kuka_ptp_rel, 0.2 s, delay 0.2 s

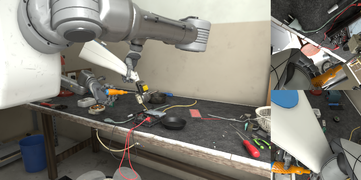R joints 76 39 -64 104 88 -81 32, 580 -18 222, -42 -20 -88, 55 72 -43, 3, tips 18 43 130, 25 65 133, 6 58 131, -11 66 129. L joints 49 52 -78 94 -29 46 -96, 507 9 168, -17 -94 29, 20 25 95, 21, tips 15 -29 133, 24 -66 135, 7 -68 134, -11 -67 130. Torso joints 674. Camera -220 -582 389, 82 53 -22, 54 -84 -1

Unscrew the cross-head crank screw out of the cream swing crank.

R: PTP_REL {A1 -0.01, A2 -0.01, A3 0.00, A4 -0.06, A5 0.01, A6 0.01, A7 -0.05}
R: GRIP(0.0)
L: PTP_REL {A1 -3.40, A2 -1.15, A3 1.37, A4 4.61, A5 -0.39, A6 -10.17, A7 2.47}
L: GRIP(6.5)
